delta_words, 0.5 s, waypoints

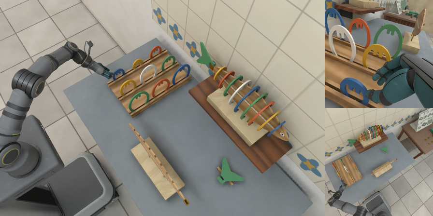R -282 1029 703, 44 84 32, 59 0 -81, 19, tips 13 24 104, 18 55 105, 3 56 105. Base. Camera 1145, -1 90 43, 100 1 0

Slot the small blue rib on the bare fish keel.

R right 18 down 26 away 10 close 9t500507499i500495499m500497500 B500501499
